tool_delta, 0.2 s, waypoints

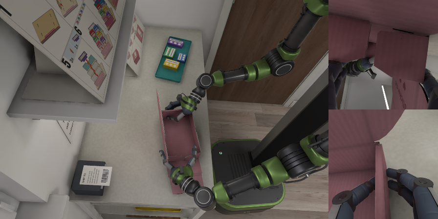R 85 982 619, -76 64 -14, -16 2 99, 5, tips 0 -10 143, 12 12 146, -12 13 146. L 124 951 419, -6 24 97, -99 12 -9, 125, tips 0 72 145, 12 -68 148, -12 -71 147. Base. Camera 1823, 6 83 55, 100 -7 0

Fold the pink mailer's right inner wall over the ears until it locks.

R500500500500500500495t500506497i500496499m500494498 L502500501500500501501i500498500m500501500 B500500500
